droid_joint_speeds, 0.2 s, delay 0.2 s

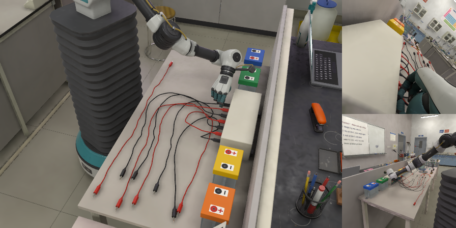R joints -8 52 56 25 -100 138, 72 -713 40, -24 -10 -96, -92 -31 26, 0, tips 14 39 105, 19 55 109, 6 45 62, -10 43 56, -22 42 51. Torso joints 412. Base. Camera -919 -1294 1019, 55 49 -67, 67 -74 0

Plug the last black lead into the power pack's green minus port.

[0.09, -0.02, -0.09, -0.07, 0.01, -0.05, 1.00, 0.000, 0.000, 0.000, 0.000, 0.000, 0.000, 0.000, 0.000, 0.000, 0.000, 0.000, 0.000, 0.000, 0.000, 0.000, 0.000, 0.001, -0.001, 0.00]
